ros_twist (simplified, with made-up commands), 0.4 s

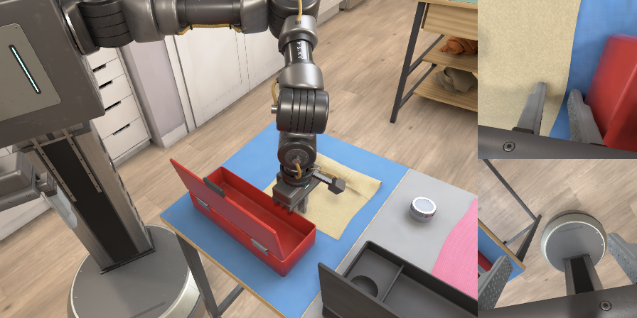R 455 36 1077, 0 0 -100, 0 -100 0, 110. L 429 496 813, 0 1 -100, 37 -93 -1, 26. Base. Camera 846 236 1444, -70 23 -67, 41 91 -11

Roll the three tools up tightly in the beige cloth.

right_twist: {linear: {x: 0.000, y: 0.000, z: 0.000}, angular: {x: 0.00, y: 0.00, z: 0.00}}
right_gripper: {position: 0.110}
left_twist: {linear: {x: 0.000, y: 0.000, z: 0.000}, angular: {x: 0.00, y: 0.00, z: 0.00}}
left_gripper: {position: 0.000}
cmd_vel: {linear: {x: 0.000, y: 0.000}, angular: {z: 0.000}}
